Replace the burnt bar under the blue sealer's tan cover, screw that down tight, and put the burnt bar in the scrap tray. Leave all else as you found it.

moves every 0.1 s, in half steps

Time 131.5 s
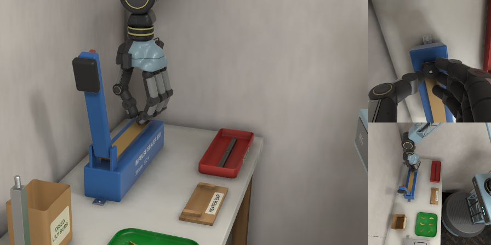C522 R477628578500600500588500453020t500479676i530518678m500522679r470517678e564485559

R499500502500510500500t500508495i500499498m500494496r500499498
R497500503500542500500t500506497i500499499m500495498r500499499
R496500507500578500500t500507497i500496499m500492498r500496499
R497498510500598500500t500508497i500496499m500491498r500496499
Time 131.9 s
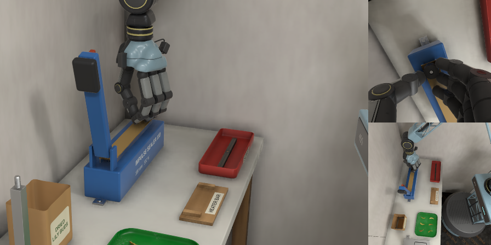C522 R476628579500600500571500429018t500480674i530519677m500522678r470517676e561484557

R499498510500604500500t500510497i500495499m500490497r500496499
R499498510501604498500t500512496i500495499m500489497r500496499
R501498511501602498500t500513495i500495498
R504500509502602499500t500513495i500494498m500488496r500497499
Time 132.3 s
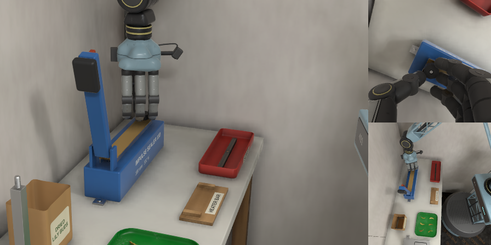C522 R476628581500600499504499400017t500481674i530517677m500522678r470512675e557483550

R506498508502602501500t500514495i500493498m500487496
R509498506500602500500r500498500
R509500506501602498500
R509500505501602498500i500493498m500486496r500498500
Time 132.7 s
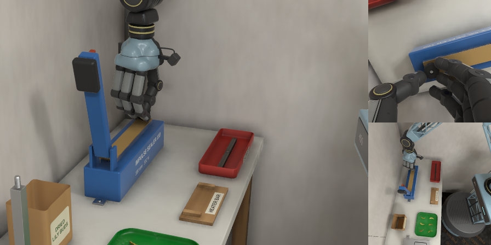C522 R477628583500600500436500423016t500482675i530517677m500522678r470510675e553481542

R510500501501602498500
R510500501500602500500
R511500499500602500500t500514494i500492497
R511500497501602498500
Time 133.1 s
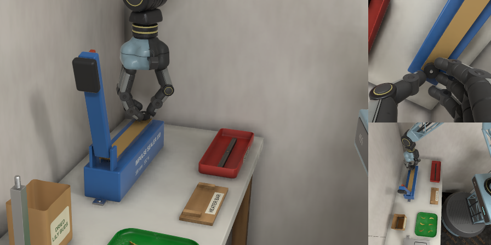C522 R479628583499600500401499487016t500482675i530517677m500522679r470509675e549480535

R510500494501602498500e476498452
R510500494501602498500
R508498492501602498500
R506500491500602500500
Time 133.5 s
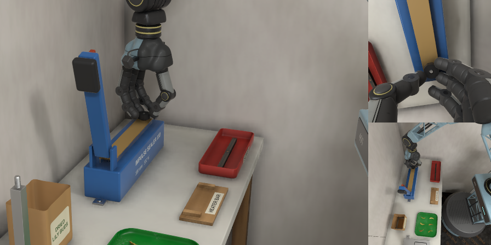C522 R481628582500600500418500557016t500482675i530517677m500522679r470509675e544480526

R505500491502602501500
R503498490502602499500
R501498490501602498500
R499498489500602500500
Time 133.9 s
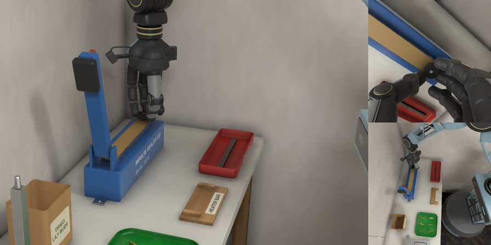C522 R482628580500600500478500597016t500482675i530517677m500521679r470509675e540481517

R498498491500600500500
R498498493500586500500
R497498495500568500500
R499498498502556501500
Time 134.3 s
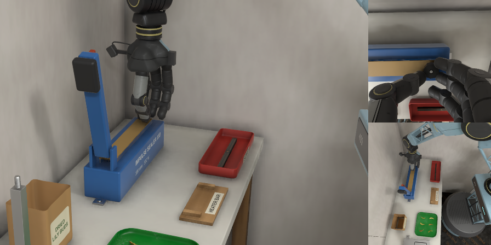C522 R481628578500600500539501592016t500482675i530517677m500521679r470509675e535483510

R496498499502552501500
R496498499500552500500
R496498499500552500500
R496498499500552500500
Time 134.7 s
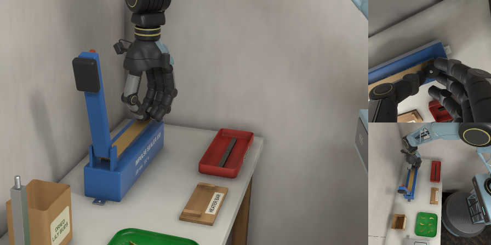C522 R480628577500600500570500571016t500482675i530516677m500521679r470509675e532485505

R498498499502552501500
R498498501500552500500
R498498501501554498500
R498498501501554498500
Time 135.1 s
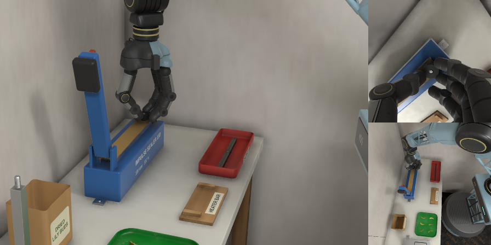C522 R479628577500600499592500540016t500482675i530516677m500521679r470509675e529488500

R498498501502552501500
R497498503502552501500t500514495i500491497m500486495r500499500
R497498503500554500500
R497498503500554500500e478522473
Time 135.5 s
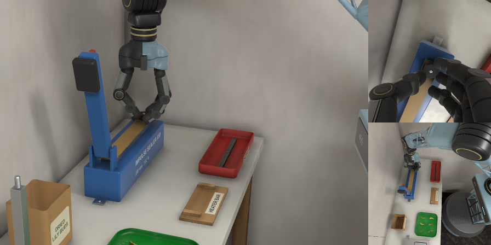C522 R478628577500600500600500502016t500482675i530516677m500521679r470508675e525491496

R499498504501552498500
R498498506502552499500
R498500506502554501500
R501500504500544500500
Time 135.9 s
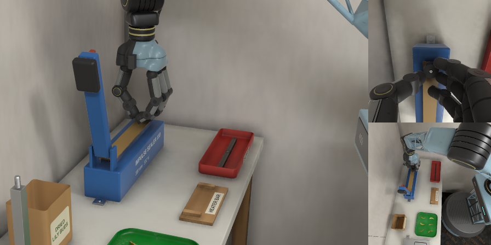C522 R477628577499600500594501465016t500482675i530516677m500521679r470508675e522495491

R503500505501528498500
R502500507501520498500
R502500507500520500500
R504502507500518500500
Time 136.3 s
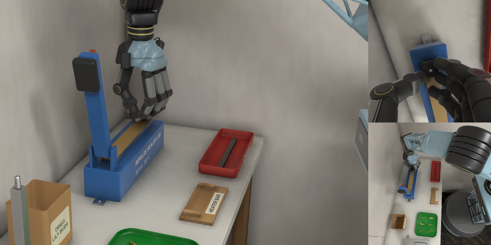C522 R477627577499600500586500449014t500482675i530516677m500520678r470508675e520497489

R505502505501518498500
R503502505501518498500
R503504505500518500500
R503504505500518500500t500510496i500494497m500488496r500501500
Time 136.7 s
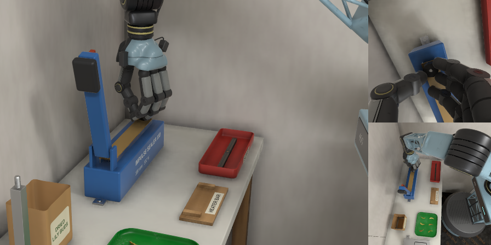C522 R476627577499600500579501438013t500484674i530514676m500520678r470508675e519498488

R503506505501518498500t500505498i500497498m500490497r500503501
R503508505501516498500t500500501i500499500m500491498r500505502
R503508503499516498500t500498501i500504502m500495499r500506502
R503508505498528499500
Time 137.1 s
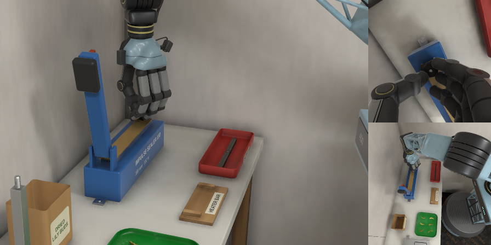C522 R476627578500600500570500429011t500486674i530512676m500520679r470512676e518500486

R502508507500542500500t500500501i500502502m500494499r500501501
R502508507501546498500i500501501
R502510507501542498500m500493498
R505510505501526498500i500499500
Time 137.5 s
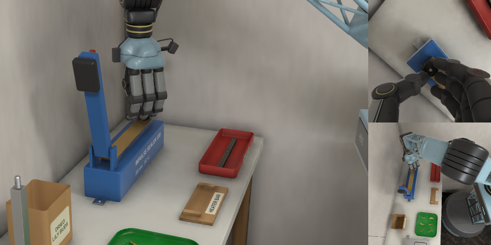C522 R476626578500600500546501411009t500487674i530515678m500520679r470513677e515503484

R505510504500510500500t500500501m500494498r500499500
R505510504498502499500
hold
hold
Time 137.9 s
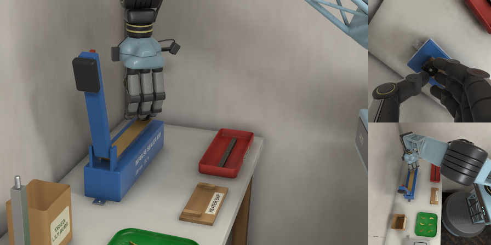C522 R476626579499600500541500409008t500488674i530515678m500519679r470513677e515504484

R500500500500500500500
hold
hold
Ri500498500m500495499r500499500
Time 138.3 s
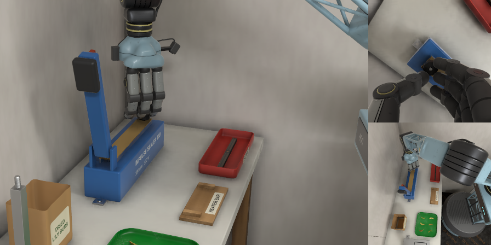C522 R475626578499600500541500409006t500487674i530515678m500516678r470512677e515503484

Rt500501500
R500500500500500500500
Ri500498499r500499500
hold
Rt500502500i500497499m500496499r500499500
Rt500502499r500499500
R503508503500498500500t500498500i500500499m500499499r500502500
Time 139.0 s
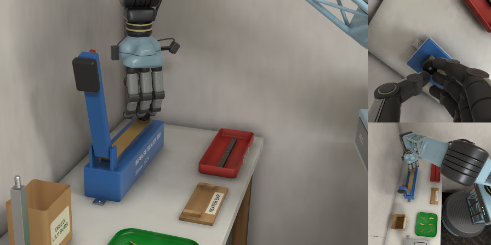C522 R475626578499600500541500409002t500489674i530514678m500515678r470511677e515503483

R507512506501496498500t500489501i500507500m500507500r500510501
R507514506501494498500t500482502i500513501m500513501r500516501
Rt500481502i500514501m500514501r500515501
Rt500484501m500512500r500510500
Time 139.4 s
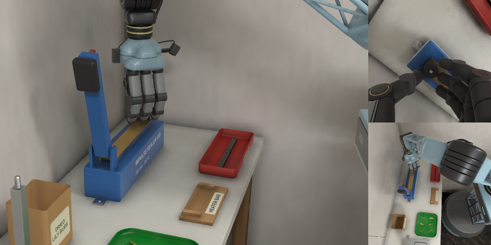C522 R476627579500600500543500410030t500473676i530526678m500527678r470526678e515504484

R502502499500494500500t500493500i500504500m500506500
R503500497500466500500t500498500m500501500
R504500495500432500500t500501500
R504500493500410500500m500498500
